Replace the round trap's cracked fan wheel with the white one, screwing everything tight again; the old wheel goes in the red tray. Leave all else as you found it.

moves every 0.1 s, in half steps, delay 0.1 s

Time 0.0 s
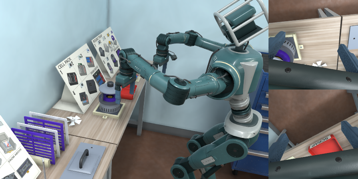C527 R545656592500600501448500415110e595612648 L496654518499600501448500415110e545611461

hold
R500492500
R500480500
R500464500498500500500
R500452500
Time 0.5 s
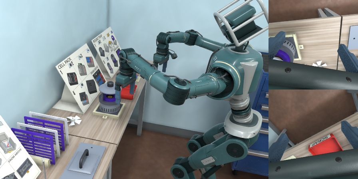C527 R545653592500600501448500415110e595611647 L496654518499600500448500415110e545611461

R500450500
R500460500
R500478500
R500492500
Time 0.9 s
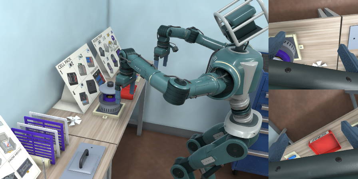C527 R545644592500600500448500415110e595606646 L496654518499600501448500415110e545611461

hold
hold
B501500501
B507501504
R500500500 B517504511
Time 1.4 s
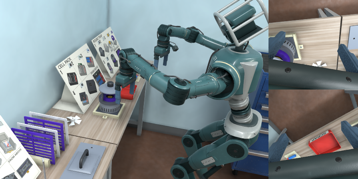C527 R545643591500600500448500415110e595606646 L496654518499600501448500415110e545611461

B529506519
B540509526
B549511532
B555513537
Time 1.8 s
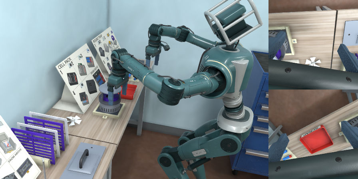C527 R530643590500600500454500411110e580606647 L486654513499600500453500412110e539611460

B560514540
B564514542
B564515542
B563515542
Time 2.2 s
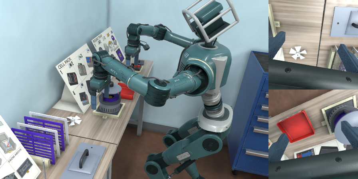C527 R500643584500600500465500406110e544606647 L466654503499600500464500407110e526611456

B559514540
B553512536
B546510531
B537508524
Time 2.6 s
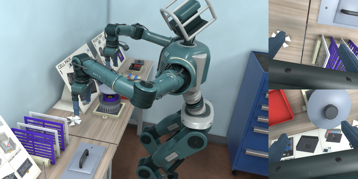C527 R473644575500600500476500403110e509606642 L449654490499600500475500403110e513611451

B527506517
B516503510
hold
hold
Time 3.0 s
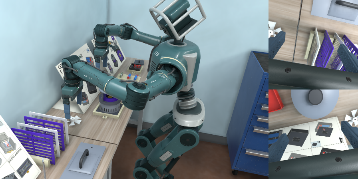C527 R463644571500600500480500402110e492606639 L442654485500600500480500402110e507611448

hold
hold
hold
hold
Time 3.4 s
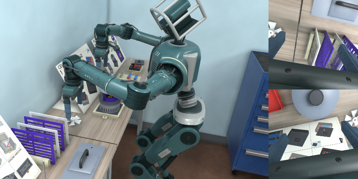C527 R464643571500600500480500402110e492606639 L443654485499600500480500402110e507611448

R512502519e506490524 L503490508500526500460
R524504539e514480548 L508482518501556498460
R539504566e521486574 L516478538501580498460
R551506586 L523482553500596500464
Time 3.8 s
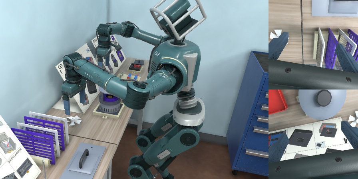C527 R467644576500600500480500402110e493604644 L444652488500600501454501411094e507610448

R556508594 L530486569500604500500
R558510595 L534490575500606500500
R558510597 L533492577500606500500e478482517
R558508597503500499500 L532494579500606500500e475478521
